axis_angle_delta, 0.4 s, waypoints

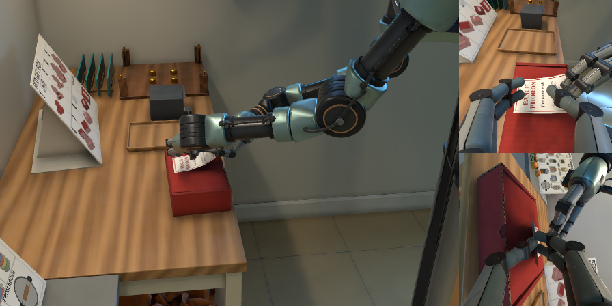R 520 -52 100, 65 70 -30, 37 6 93, 0, tips 0 -6 144, 12 6 146, -12 6 146. L 581 -13 122, 25 -75 -61, -95 -31 -1, 34, tips 0 26 145, 12 -25 146, -12 -25 147. Base. Camera 290 1218 834, 13 -86 -50, -99 -15 0

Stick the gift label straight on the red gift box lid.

right position: 0.0 0.0 0.0; thumb: 0.0 1.7 -1.0; index: 0.0 -1.4 -0.7; middle: 0.0 -1.4 -0.7
left position: 0.4 -1.3 -2.5; rotation: 0.34 -0.94 0.04 0.5; gripper: 3.5; thumb: 0.0 0.0 0.0; index: 0.0 0.0 0.0; middle: 0.0 0.0 0.0
base: 0.0 0.0 0.0
